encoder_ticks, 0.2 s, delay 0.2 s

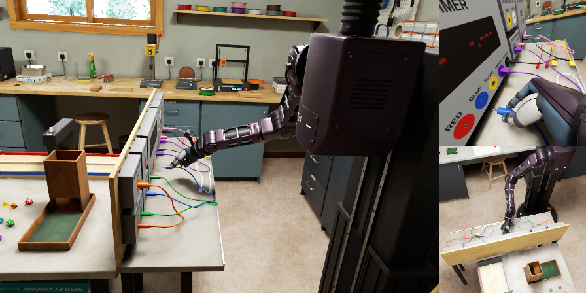R joints -13 44 3 81 9 -32 124, 429 -497 72, 74 20 -65, 6 -97 -23, 4, tips 12 24 106, 16 43 106, 6 38 53, -8 36 47, -18 35 42. Torso joints 791. Base. Camera 348 619 611, -8 -92 -38, -100 6 6
1902,2546,2082,2966,2149,1684,3458,4,12,24,106,16,43,106,6,38,53,-8,36,47,-18,35,42,791,0,0,2048

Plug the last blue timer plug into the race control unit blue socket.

1946,2587,2030,2911,2224,1742,3429,0,17,38,103,15,37,104,6,38,53,-8,36,48,-18,35,43,791,0,0,2048
